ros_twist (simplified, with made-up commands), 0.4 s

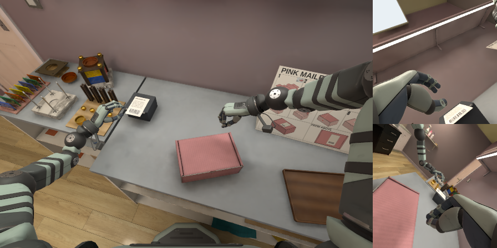R 500 -139 182, -3 22 -97, 30 93 21, 0, tips 11 34 104, 18 40 105, 3 41 104, -11 42 102. L 601 278 140, 59 -67 -45, -47 17 -87, 24, tips 13 -21 104, 20 -59 106, 5 -57 105, -8 -34 55. Base. Head 0 54. Camera 128 1 709, 58 0 -81, 0 -100 0

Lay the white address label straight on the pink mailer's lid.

right_twist: {linear: {x: 0.000, y: 0.000, z: 0.000}, angular: {x: 0.00, y: 0.00, z: 0.00}}
right_gripper: {position: 0.000}
right_thumb: {thumb_x: 0.000, thumb_y: -0.003, thumb_z: 0.001}
right_index: {index_x: 0.000, index_y: 0.003, index_z: 0.001}
right_middle: {middle_x: 0.000, middle_y: 0.000, middle_z: 0.000}
right_ring: {ring_x: 0.000, ring_y: 0.000, ring_z: 0.000}
left_twist: {linear: {x: 0.016, y: -0.010, z: -0.045}, angular: {x: 0.00, y: 0.00, z: 0.08}}
left_gripper: {position: 0.025}
left_thumb: {thumb_x: 0.000, thumb_y: 0.000, thumb_z: 0.000}
left_index: {index_x: 0.000, index_y: 0.000, index_z: 0.000}
left_middle: {middle_x: 0.000, middle_y: 0.000, middle_z: 0.000}
left_ring: {ring_x: 0.000, ring_y: 0.000, ring_z: 0.000}
cmd_vel: {linear: {x: 0.000, y: 0.000}, angular: {z: 0.000}}
head: {pan: 0.00, tilt: 0.00}
